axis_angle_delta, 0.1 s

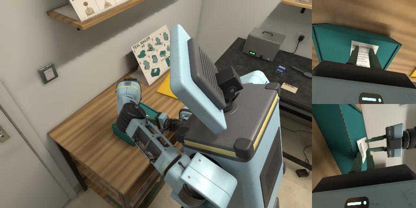R 476 -44 900, 96 11 -26, 26 0 96, 14. L 583 -44 893, 1 0 -100, -4 -100 0, 30. Base. Camera 1 549 1802, 40 -57 -72, -81 -58 1

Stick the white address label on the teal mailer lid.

right position: -1.4 -0.3 0.4; rotation: 0.13 0.81 -0.58 0.9
left position: 0.0 0.1 -0.5; rotation: 0.16 0.98 -0.14 0.5; gripper: 3.0
base: 0.0 0.0 0.0
